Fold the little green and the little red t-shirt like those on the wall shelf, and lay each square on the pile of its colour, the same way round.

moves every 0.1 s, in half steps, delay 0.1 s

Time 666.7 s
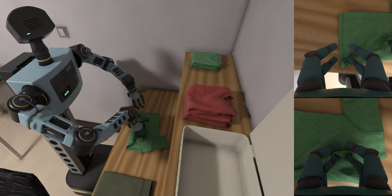C542 R485716408537593500499500400015t518484631i519515631m481515631r481485631e428639345 L480702459535593490487494401026t519521631i519479631m481479631r481521631e414655525

R528484495501494498500 L507486499499500493500
R527478494500494500500t500495500i500505500m500506500r500494500 L507486499499500493500
R529466489500494500500t500493500i500507500m500507500r500493500 L508488497499500493500
R530454480499492502500i500506500 L508488497499500493500
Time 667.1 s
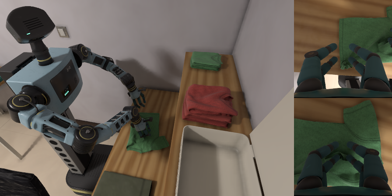C542 R490714407537593501503500400019t518482631i519518631m481517631r481483631e429638346 L482700459539592489486493401026t519521631i519479631m481479631r481521631e414655526

R530442472501492503500 L507490499498500495500
R528436466500490504500m500502500 L505492498498500495500
R522440468500492504500 L503494499
R516452472498494504500
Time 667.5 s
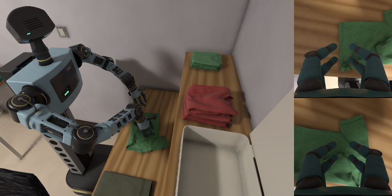C542 R496703402535594503509500400028t518478631i519522631m481522631r481478631e430632342 L483698458542590488486493401026t519521631i519479631m481479631r481521631e414655526

R508472482499496502500
R504484491
L498498499
hold
